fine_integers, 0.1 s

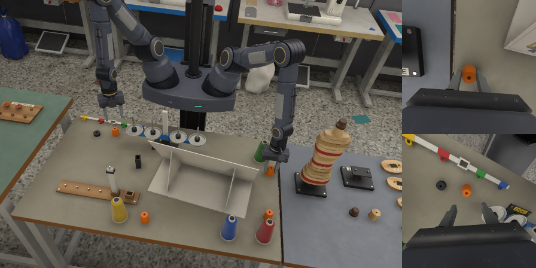R 298 -318 119, 12 7 -99, -47 88 0, 58. L 397 431 25, 13 0 -99, -1 -100 0, 34. Base. Camera 1326 177 1099, -71 -6 -70, -14 99 6
29752,-31843,11862,-7360,29130,498,5808,39662,43112,2484,31329,-83,2092,3385,0,0,0

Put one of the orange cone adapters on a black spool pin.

29481,-32728,8230,-7683,29103,527,5808,39713,43101,2464,31330,-81,2085,2361,19,24,-1
